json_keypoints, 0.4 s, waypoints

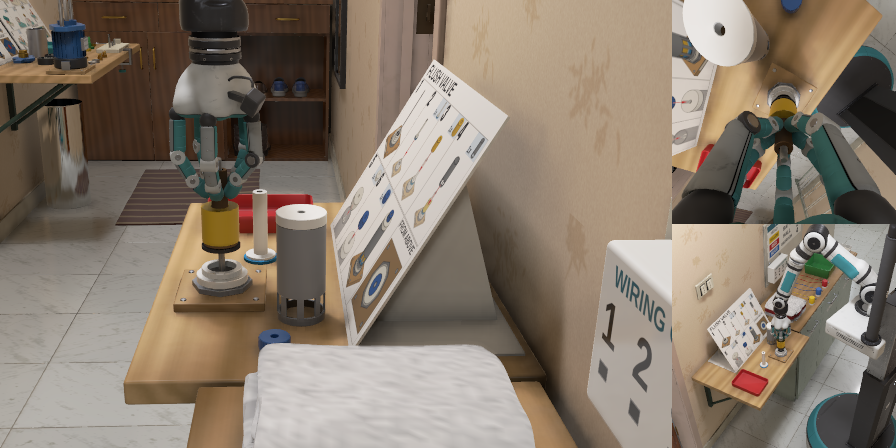R 461 193 884, 0 -1 -100, -98 21 0, 15, tips 0 -15 146, 14 -4 146, 9 12 146, -10 13 146, -15 -5 145. Camera 758 -690 1157, -16 93 -33, 98 18 2
{"arm": {"points": [461.4, 193.6, 1003.6, 478.2, 189.3, 883.5, 444.0, 196.6, 883.6], "thumb": [0.0, -15.2, 146.2], "index": [14.0, -4.5, 146.1], "middle": [8.8, 12.0, 146.2], "ring": [-9.7, 13.1, 145.7], "little": [-15.1, -5.4, 145.4]}}

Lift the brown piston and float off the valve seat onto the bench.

{"arm": {"points": [461.1, 193.8, 1098.2, 471.1, 191.1, 978.2, 451.2, 195.2, 978.2], "thumb": [0.0, -2.4, 139.2], "index": [-2.7, 0.7, 136.0], "middle": [-1.8, -2.4, 135.7], "ring": [0.7, -0.4, 136.3], "little": [-0.1, -0.2, 136.4]}}
